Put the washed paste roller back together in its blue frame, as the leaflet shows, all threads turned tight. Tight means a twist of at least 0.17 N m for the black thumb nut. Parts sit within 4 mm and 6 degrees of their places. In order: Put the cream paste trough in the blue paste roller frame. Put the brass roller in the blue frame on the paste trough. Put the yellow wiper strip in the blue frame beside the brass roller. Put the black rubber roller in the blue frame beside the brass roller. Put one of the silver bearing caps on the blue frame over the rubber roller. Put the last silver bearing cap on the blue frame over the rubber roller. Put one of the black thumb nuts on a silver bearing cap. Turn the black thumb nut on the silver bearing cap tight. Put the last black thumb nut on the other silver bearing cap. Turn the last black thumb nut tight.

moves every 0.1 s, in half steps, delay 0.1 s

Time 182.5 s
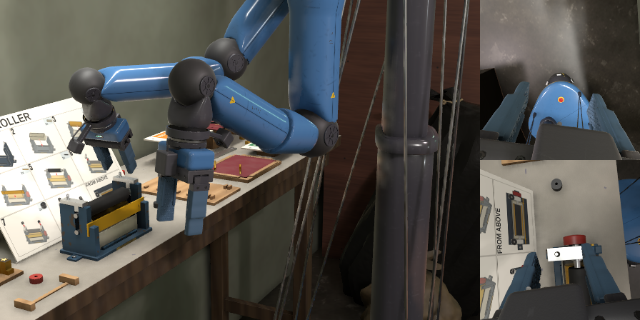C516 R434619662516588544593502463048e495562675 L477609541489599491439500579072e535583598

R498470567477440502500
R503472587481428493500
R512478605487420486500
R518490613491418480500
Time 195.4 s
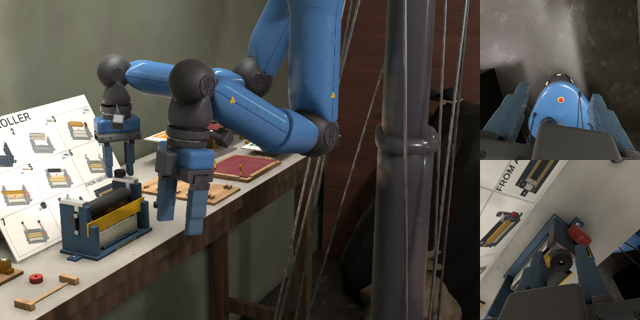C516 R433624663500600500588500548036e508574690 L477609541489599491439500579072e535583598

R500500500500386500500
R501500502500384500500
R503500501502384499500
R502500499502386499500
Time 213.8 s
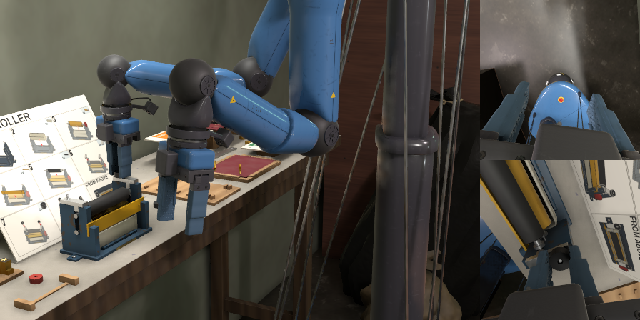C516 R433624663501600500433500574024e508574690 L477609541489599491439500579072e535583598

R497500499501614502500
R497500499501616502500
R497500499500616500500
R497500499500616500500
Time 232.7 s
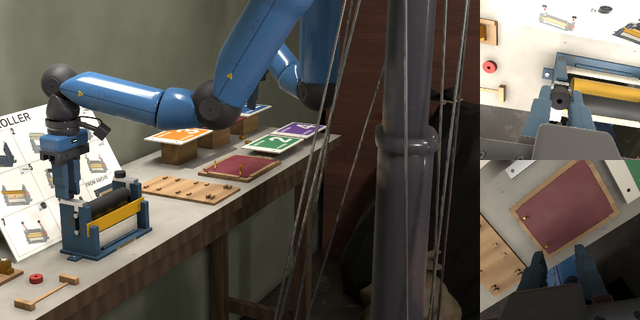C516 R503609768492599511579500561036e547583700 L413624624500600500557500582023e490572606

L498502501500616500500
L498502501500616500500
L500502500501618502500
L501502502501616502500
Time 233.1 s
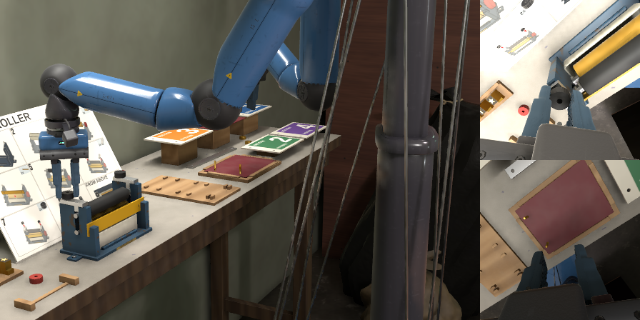C516 R503609768492599511579500561036e547583700 L413624624500600500600500509023e490572606

L501500502500616500500
L501500502500618500500
L501500502500618500500
L501500502500612500500
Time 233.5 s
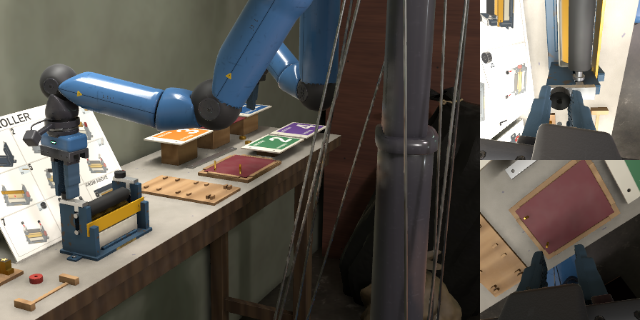C516 R503609768492599511579500561036e547583700 L413624624501600500569500428023e490572606

L501500502501596502500
L501500502501574502500
L501500502500542500500
hold
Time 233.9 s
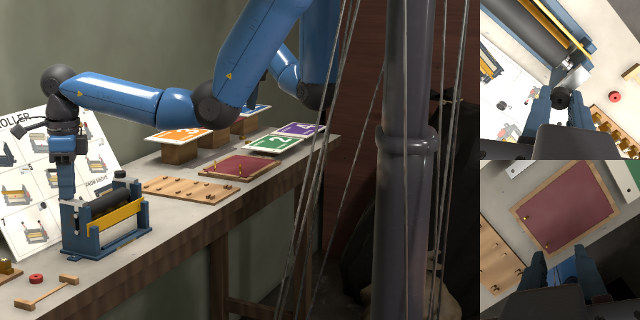C516 R503609769492599511579500561036e547583700 L412624624500600500504500400023e490572606

hold
L501500502500500500513
hold
hold
hold
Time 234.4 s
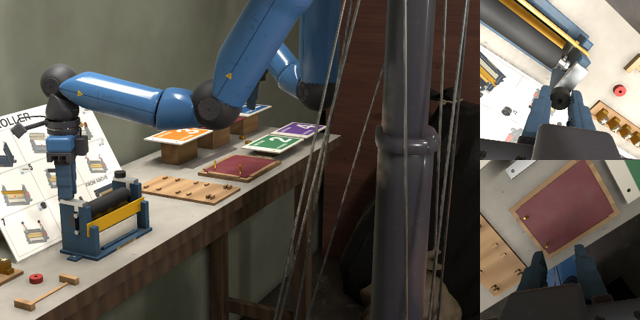C516 R503609768492599511579500561036e547583700 L412624624500600500498500400023e490572606

L500500500
hold
L499500498500494500500
L502500499500470500500
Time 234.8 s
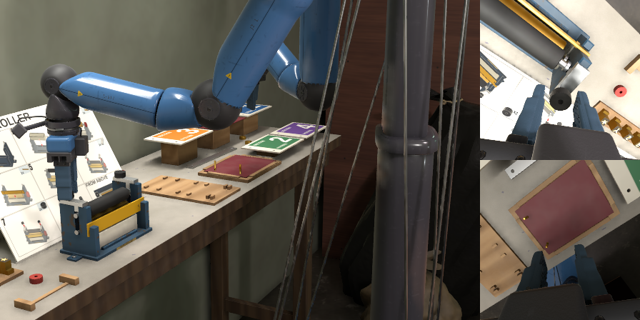C516 R503609769492599511579500561036e547583700 L413624624500600500498500400036e490572606

L502498499500440500500
L500498500500414500500
L498500501500394500500
L500500500500386500500
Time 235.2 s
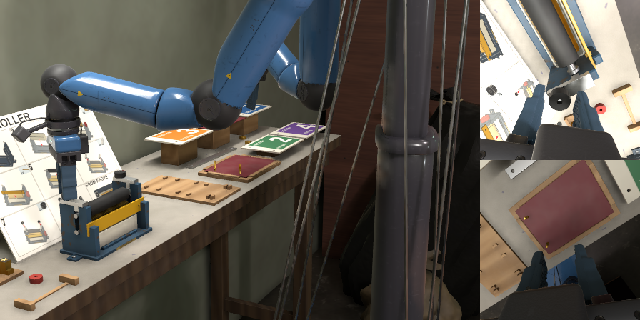C516 R503609769492599511579500561036e547583700 L413624624500600500548500412036e490572606

L500500500500384500500
L500500500500384500500
L500498500500386500500
L500498500500386500500
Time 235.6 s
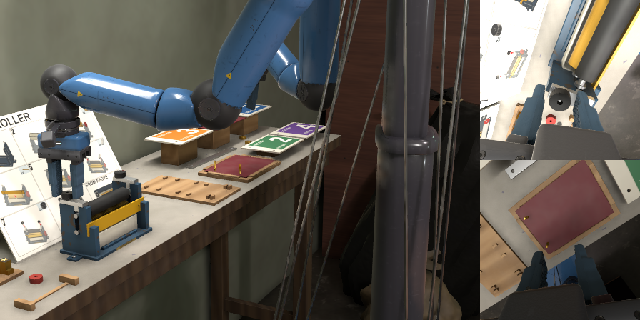C516 R503609769492599511579500561036e547583700 L412624624500600500598500482036e490572606

L502500499500384500500
L502500499500384500500
L500500500500386500500
L500500500500384500500
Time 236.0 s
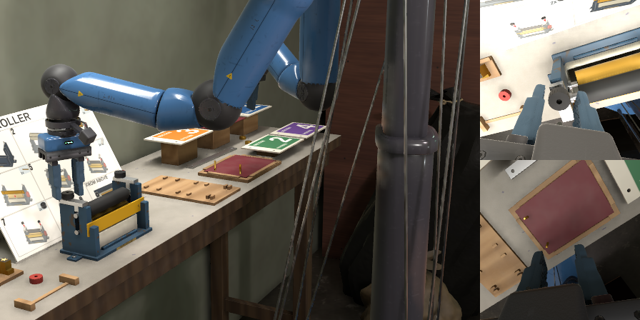C516 R503609769492599511579500561036e547583700 L413624624500600500576500564036e490572606

L500500500500384500500
L500500500500384500500
L500498500500384500500
L500498500500386500500
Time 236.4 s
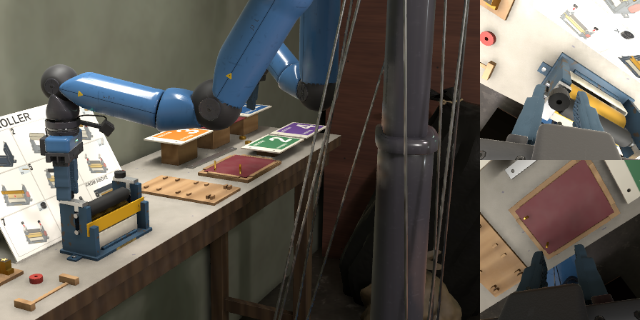C516 R503609769492599511579500561036e547583700 L413624624500600500498500600036e490572606

L500500500500386500500
L500500500500384500500
L500500500501384502500
L502500499501384502500
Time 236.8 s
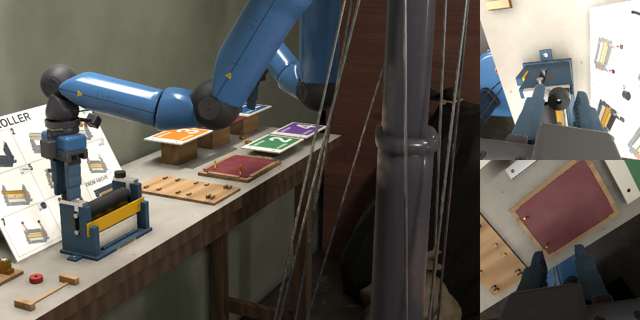C516 R503609769492599511579500561036e547583700 L412624624500600500421500562036e490572606

L502500499500384500500
L500498500500386500500
L500498500500386500500
L500500500500384500500
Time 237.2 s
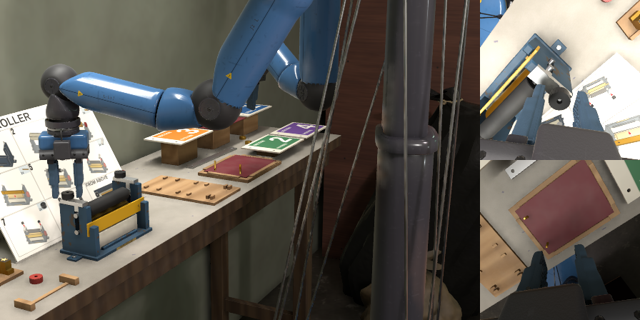C516 R503609769492599511579500561036e547583700 L413624624500600500402500479036e490572606

L500500500500388500500
L500500500500404500500
L500498500500426500482
L500498500500460500500
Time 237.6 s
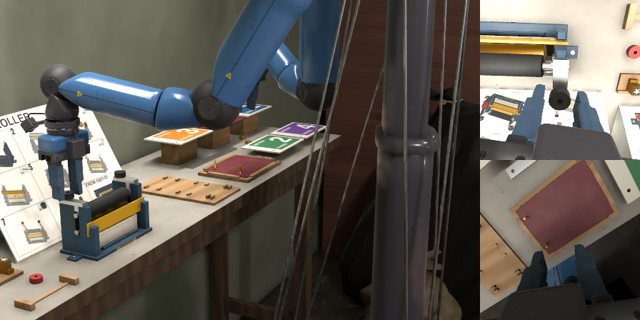C516 R503609769492599511579500561036e547583700 L412624624501600500446500416036e490572606

hold
L502500499500498500500
hold
hold
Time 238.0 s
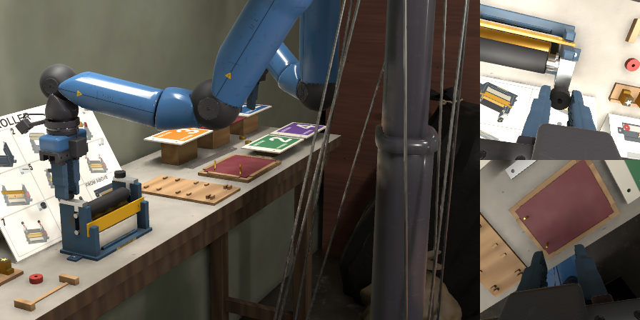C516 R503609769492599511579500561036e547583700 L412624624501600500456500410024e490572606

L502500499500506500493
L502500499500530500500
L502500499500558500500
L502500499500586500500
